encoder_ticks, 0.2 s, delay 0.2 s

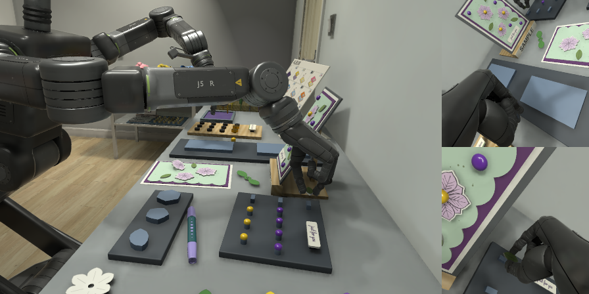R joints 99 27 -87 51 68 -59 33, 751 -238 55, 0 0 -100, 100 -6 0, 3, tips 15 33 124, 16 58 126, 7 44 67, -10 41 60, -21 40 54. L joints 136 47 -124 116 88 -42 36, 503 138 113, 0 -1 -100, -82 57 0, 0, tips 21 -44 80, 18 -46 124, 7 -44 75, -10 -40 66, -22 -39 60. Torso joints 180. Base. Camera 644 -815 325, -11 94 -32, 99 13 3
3169,2351,1055,2628,2825,1377,2427,3,15,33,124,16,58,126,7,44,67,-10,41,60,-21,40,54,3592,2584,636,3364,3049,1570,2453,0,21,-44,80,18,-46,124,7,-44,75,-10,-40,66,-22,-39,60,180,0,0,2048

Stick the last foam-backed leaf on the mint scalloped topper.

3183,2349,1063,2627,2829,1359,2419,0,15,40,123,17,52,124,6,44,66,-10,41,60,-20,40,55,3592,2584,636,3364,3050,1570,2452,0,21,-45,81,17,-48,124,7,-44,75,-10,-40,66,-22,-38,60,180,0,0,2048
